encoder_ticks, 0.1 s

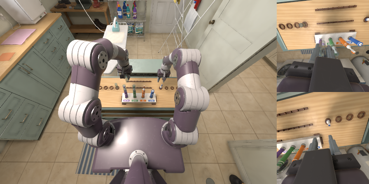R joints 2 37 26 75 1 41 -3, 518 -205 181, -1 1 -100, 0 -100 -1, 39. L joints -14 17 26 90 0 44 -1, 468 92 288, 7 -1 -100, -26 -96 -1, 25. Torso joints 849. Base. Head 0 60. Camera 10 0 858, 50 0 -87, 0 -100 0
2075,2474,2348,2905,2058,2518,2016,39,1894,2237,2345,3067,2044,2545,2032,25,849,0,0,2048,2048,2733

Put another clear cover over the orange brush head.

2109,2563,2341,2838,2054,2496,1986,39,1825,2212,2323,3067,2055,2597,2013,20,849,0,0,2048,2049,2733
